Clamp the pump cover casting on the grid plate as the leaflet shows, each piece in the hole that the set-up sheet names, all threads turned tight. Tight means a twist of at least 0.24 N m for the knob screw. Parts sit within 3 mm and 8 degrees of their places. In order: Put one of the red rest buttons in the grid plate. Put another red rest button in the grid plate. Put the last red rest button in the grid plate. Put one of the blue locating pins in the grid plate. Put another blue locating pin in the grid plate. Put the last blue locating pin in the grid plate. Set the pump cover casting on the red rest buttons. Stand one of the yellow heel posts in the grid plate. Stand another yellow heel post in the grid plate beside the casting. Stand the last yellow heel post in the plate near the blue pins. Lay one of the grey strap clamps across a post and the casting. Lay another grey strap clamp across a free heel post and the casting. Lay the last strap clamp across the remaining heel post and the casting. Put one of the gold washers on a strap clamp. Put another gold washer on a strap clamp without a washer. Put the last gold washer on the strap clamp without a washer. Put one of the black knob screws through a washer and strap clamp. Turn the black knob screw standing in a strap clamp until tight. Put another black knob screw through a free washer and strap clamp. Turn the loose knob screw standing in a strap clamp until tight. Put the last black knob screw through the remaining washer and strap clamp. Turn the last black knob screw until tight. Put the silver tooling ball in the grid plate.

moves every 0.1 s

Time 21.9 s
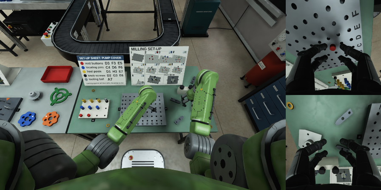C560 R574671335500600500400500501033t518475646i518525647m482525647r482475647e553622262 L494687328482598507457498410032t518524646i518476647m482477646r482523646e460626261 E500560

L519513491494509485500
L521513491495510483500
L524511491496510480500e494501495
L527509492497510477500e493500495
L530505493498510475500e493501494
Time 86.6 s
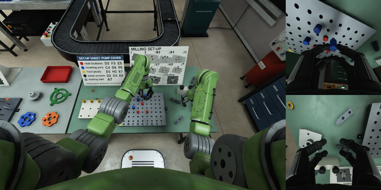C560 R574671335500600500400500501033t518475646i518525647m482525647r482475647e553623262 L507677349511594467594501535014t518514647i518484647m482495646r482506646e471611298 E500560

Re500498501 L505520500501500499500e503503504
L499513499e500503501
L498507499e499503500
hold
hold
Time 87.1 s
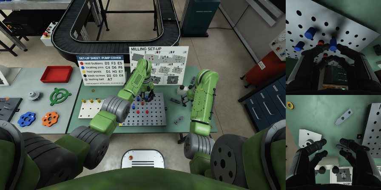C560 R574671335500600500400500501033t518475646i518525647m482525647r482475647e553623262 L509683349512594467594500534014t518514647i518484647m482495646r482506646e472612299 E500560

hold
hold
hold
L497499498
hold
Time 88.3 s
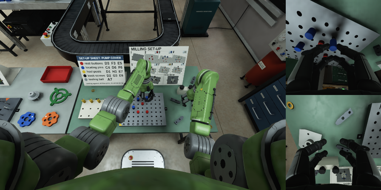C560 R574671335500600500400500501033t518475646i518525647m482525647r482475647e553623262 L509684349512594468594500535014t518514647i518484647m482495646r482506646e472612299 E500560

L500503499
L500503499
L499502499
L499502499
L499502499
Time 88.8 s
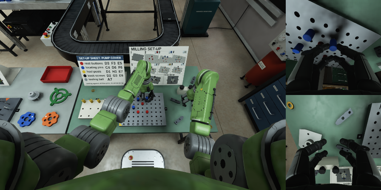C560 R574671335500600500400500501033t518475646i518525647m482525647r482475647e553623262 L509686349512594468594500535014t518514647i518484647m482495646r482506646e472613299 E500560

hold
hold
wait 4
L499501499
L499504499
L499505498
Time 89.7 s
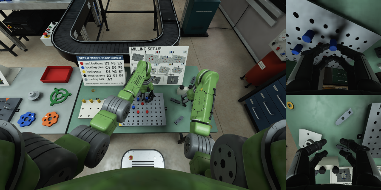C560 R574671335500600500400500501033t518475646i518525647m482525647r482475647e553623262 L509687350512594468594500535014t518514647i518484647m482495646r482506646e472613300 E500560

L499505498
hold
hold
hold
R508503501t500499500i500501500m500501500r500499500 Lt500489495i500515494m500514493r500487493
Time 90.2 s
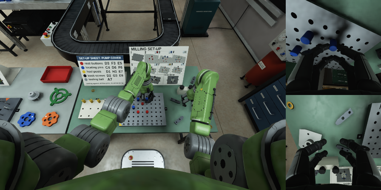C560 R574671335500600500400500501033t518475646i518525647m482525647r482475647e553623262 L509688349512594468594500535014t518514647i518484647m482495646r482506646e472613299 E500560

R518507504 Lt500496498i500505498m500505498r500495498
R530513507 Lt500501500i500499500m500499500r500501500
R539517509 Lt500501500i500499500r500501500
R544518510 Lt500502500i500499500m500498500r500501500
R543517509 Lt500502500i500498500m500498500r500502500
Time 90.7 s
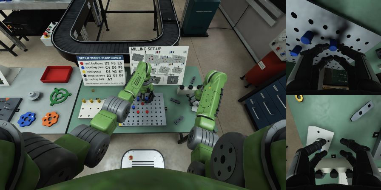C560 R591678339499600499400499501035t518474646i518526647m482526647r482474647e559624269 L509688349512594468594500535018t518516647i518482647m482493646r482508646e472614299 E500560

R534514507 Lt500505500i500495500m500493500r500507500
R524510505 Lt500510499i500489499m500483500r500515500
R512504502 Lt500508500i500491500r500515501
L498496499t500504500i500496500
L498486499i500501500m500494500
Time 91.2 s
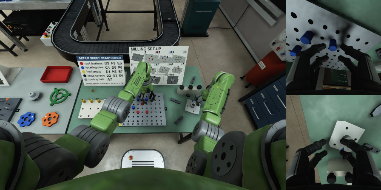C560 R602683341499600500400499501035t518474646i518526647m482526647r482474647e564624274 L509688349512594468594500535036t518525646i518473647m482479646r482521646e471613299 E500560

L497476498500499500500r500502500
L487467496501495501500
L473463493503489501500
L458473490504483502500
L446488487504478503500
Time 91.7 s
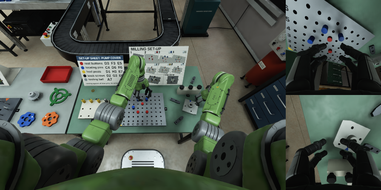C560 R602683341500600500400500501035t518474646i518526647m482526647r482474647e564624274 L501673348515595473589499545034t518525647i518474647m482475646r482525647e464614290 E500560

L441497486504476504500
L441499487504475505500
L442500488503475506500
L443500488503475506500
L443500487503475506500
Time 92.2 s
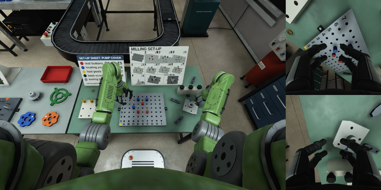C560 R603683342500600500400500501035t518474646i518526647m482526647r482474647e565624274 L468671342516598490557499582034t518525647i518474647m482475646r482525647e452621272 E500560

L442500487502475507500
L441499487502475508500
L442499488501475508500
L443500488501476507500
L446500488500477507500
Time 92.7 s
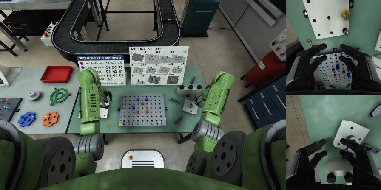C560 R603683342500600500400500501035t518474646i518526647m482526647r482474647e565624275 L438671337507600500515499599034t518525647i518474647m482475646r482525647e447624263 E500560

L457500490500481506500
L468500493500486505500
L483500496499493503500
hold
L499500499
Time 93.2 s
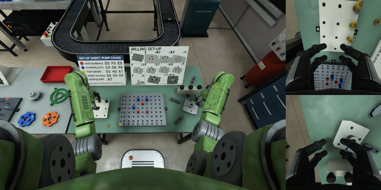C560 R603683342500600500400500501035t518474646i518526647m482526647r482474647e565624274 L424671334501600500494500600034t518525647i518474647m482475646r482525647e445624262 E500560

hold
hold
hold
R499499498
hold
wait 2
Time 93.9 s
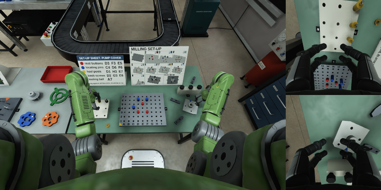C560 R602683341500600500400500501035t518474646i518526647m482526647r482474647e565624274 L424671334500600499495501600034t518525647i518474647m482475646r482525647e445624262 E500560

R492499498500501500500
R483499498
R474499497500502500500
R469498497500503500500
R471499497
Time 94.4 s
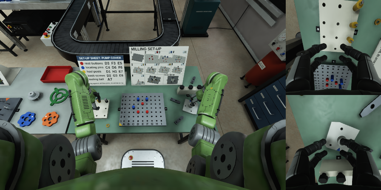C560 R593683341500600500400500504035t518474646i518526647m482526647r482474647e560625271 L424671334500600499495501600034t518525647i518474647m482475646r482525647e445624262 E500560

R479499498500502501500
R489499499
R497500499
R500500499
hold
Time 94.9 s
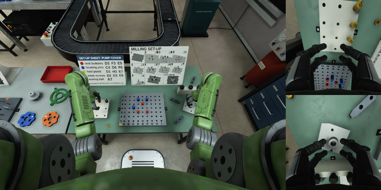C560 R587683341500600500400500505035t518474646i518526647m482526647r482474647e558626269 L424671334500600499495501600034t518525647i518474647m482475646r482525647e445624262 E500560

hold
R500510500
R500519500500500499500
R501522500
R500517500
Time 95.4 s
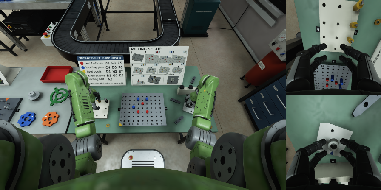C560 R587688341500600499400500505035t518474646i518526647m482526647r482474647e558628270 L424671334500600500495500600034t518525647i518474647m482475646r482525647e445624262 E500560

R500510499
R500502499501500500500
hold
hold
Rt500502500i500497500m500497500r500503500
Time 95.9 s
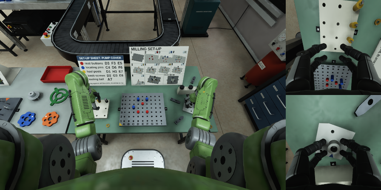C560 R587692341500600500400500505035t518474646i518526647m482526647r482474647e558629269 L424671334500600500495500600034t518525647i518474647m482475646r482525647e445624262 E500560

Rt500505500i500495500m500495500r500506500
Ri500495500m500495500
Rt500505500i500494500m500494500r500506500
Rt500505500i500494500m500494500r500506500
Ri500494500m500494500r500506500
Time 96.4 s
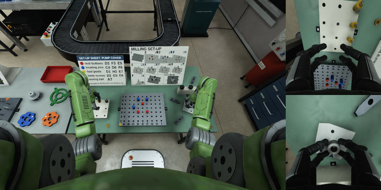C560 R587692341500600500400500505022t518481646i518519647m482519647r482482647e558629269 L424671334500600499495501600034t518525647i518474647m482475646r482525647e445624262 E500560

Rt500504500i500494500m500494500r500506500
Rt500504501i500499500m500494500r500506500
Rt500504500m500499499r500506499
Rt500500499m500500499r500506500
Rt500504498i500492497m500493497r500505498
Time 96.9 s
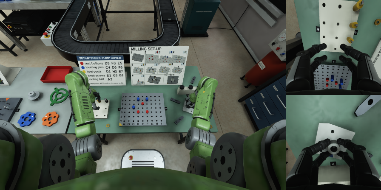C560 R587692341500600500400500505016t518485647i518517647m482515647r482489647e558629269 L424671334500600499495501600034t518525647i518474647m482475646r482525647e445624262 E500560

Rt500510496i500482493m500483494r500512494
Rt500515494i500474489m500476490r500520490
Rt500516493i500475488m500477489r500521489
R500497499i500477489r500521489
R499487499500499500500
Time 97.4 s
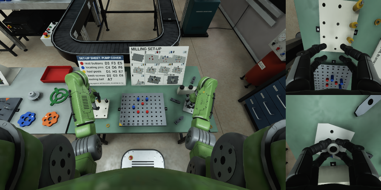C560 R587692341500600500400500505008t520488645i518513646m482509645r482491646e558629269 L424671334500600499495501600034t518525647i518474647m482475646r482525647e445624261 E500560

R495475499500497500500
R479468498501487500500t499513494
R460468496500475500500
R447475495500466500500
R440483496500462500500
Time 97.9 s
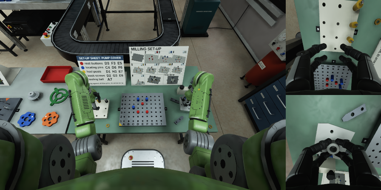C560 R573679340501600501404501473008t520489645i518513646m482509645r482490646e553626265 L424671334500600499495501600034t518525647i518474647m482475646r482525647e445624261 E500560

R438488495500461501500
R439488496500461501500
R440489495499461501500
R439488495500461500500
R439488494500462501500
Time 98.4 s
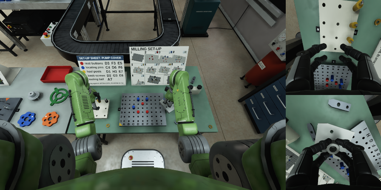C560 R541674338501600500445501416007t520489645i518513646m482509645r482491646e547623262 L424671334500600499495501600034t518525647i518474647m482475646r482525647e445624261 E500560

R439488495500461501500e488489506
R439488495500461501500e486489509
R439488495500461501500e484490511
R441493495500462501500e483492512 Le500505500
R445498496500465501500e482493512
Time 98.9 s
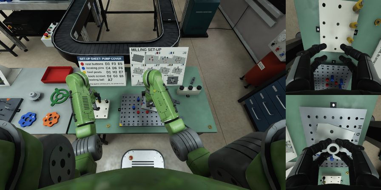C560 R509671336501600500513500401007t520489645i518512646m482509645r482490646e539619266 L424673334500600499495501600034t518525647i518474647m482475646r482525647e445625262 E500560

R464509496500477501500
R483516498500489501500
R496518498500496501500
R500511499
R501505499
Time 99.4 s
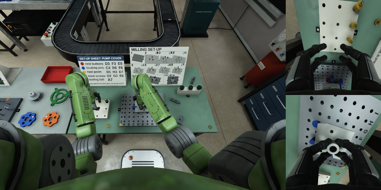C560 R498678335500600499535499406007t520489645i518512646m482509645r482490646e536621268 L424672334500600499495501600034t518525647i518474647m482475646r482525647e446625261 E500560

hold
hold
hold
hold
hold
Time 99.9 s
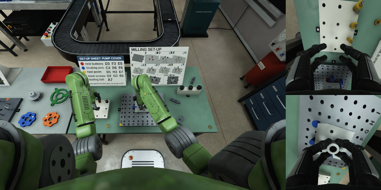C560 R498679335500600500535500406007t520489645i518512646m482509645r482490646e536621268 L424672334500600499495501600034t518525647i518474647m482475646r482525647e446625261 E500560

R502498499
hold
hold
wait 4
R502500499501501500500
R502502500501502500500
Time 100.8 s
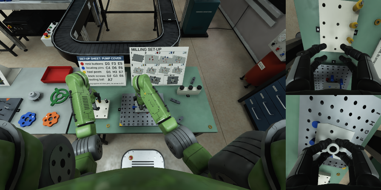C560 R499679335500600500534500406007t520489645i518512646m482509645r482490646e536621268 L424672334500600499495501600034t518525647i518474647m482475646r482525647e445625261 E500560

R502506500500502500500
R501507500
R500508499
R500506499
R499503500
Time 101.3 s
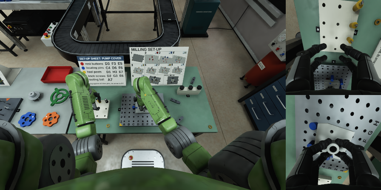C560 R499684336500600500533500406007t520489645i518512646m482509645r482490646e536623268 L424672334500600499495501600034t518525647i518474647m482475646r482525647e445625261 E500560

R498500501
R498499501
hold
hold
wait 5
R502498499
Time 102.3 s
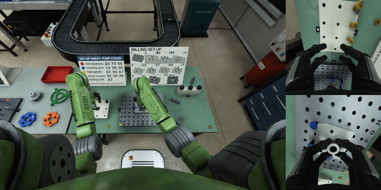C560 R498685336500600500533500406007t520489645i518512646m482509645r482491646e536623269 L424672334500600499495501600034t518525647i518474647m482475646r482525647e445625262 E500560

R503498498
hold
hold
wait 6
R501500499t499510495i500481491m500484492r500518491 L499500511501501493500t500498499i500502499m500501500r500498499
Rt499501498i500493496m500496497r500505496 L497503525501502485500t500494499i500507498m500506499r500492498
